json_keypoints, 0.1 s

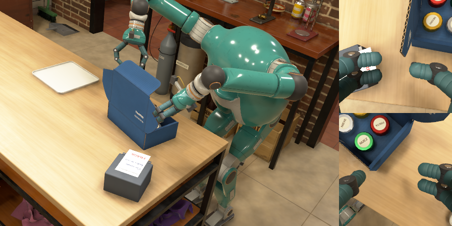R 556 -175 980, 34 31 -89, 69 -72 1, 65, tips 0 -47 145, 12 34 135, -12 35 137. L 682 184 991, 27 -50 -82, -96 -18 -21, 31, tips 0 25 130, 12 -23 131, -12 -23 131. Base. Camera 1459 956 1716, -61 -58 -54, -75 64 15
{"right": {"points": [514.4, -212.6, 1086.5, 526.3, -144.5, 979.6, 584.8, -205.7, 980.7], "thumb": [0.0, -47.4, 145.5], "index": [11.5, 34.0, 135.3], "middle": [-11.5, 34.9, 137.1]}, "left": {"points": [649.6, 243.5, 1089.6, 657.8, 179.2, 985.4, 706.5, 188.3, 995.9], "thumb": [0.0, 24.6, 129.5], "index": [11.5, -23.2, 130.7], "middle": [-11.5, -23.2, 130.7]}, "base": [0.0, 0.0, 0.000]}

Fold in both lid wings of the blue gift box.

{"right": {"points": [526.0, -227.4, 1092.9, 541.5, -165.1, 986.0, 591.9, -210.2, 988.5], "thumb": [0.0, -38.4, 136.5], "index": [11.5, 23.9, 130.3], "middle": [-11.5, 24.9, 130.1]}, "left": {"points": [649.1, 243.9, 1090.3, 658.3, 179.9, 986.1, 706.7, 189.1, 997.0], "thumb": [0.0, 24.4, 129.5], "index": [11.5, -23.3, 130.9], "middle": [-11.5, -22.7, 130.8]}, "base": [0.0, 0.1, 0.000]}
